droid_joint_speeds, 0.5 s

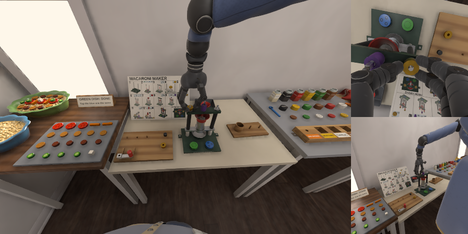R joints 132 21 -113 119 -65 30 79, 613 -2 238, 1 1 -100, -30 96 0, 20, tips 0 -22 176, 15 20 178, -15 21 178. Torso joints 545. Head 8 42. Camera 139 8 587, 74 10 -67, 14 -99 0

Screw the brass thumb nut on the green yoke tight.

[-0.10, 0.03, 0.13, 0.00, -0.14, -0.04, 1.77, 0.97, 0.000, 0.000, 0.000, 0.000, 0.000, 0.000, 0.000, 0.000, 0.000, 0.000, 0.00, 0.00]
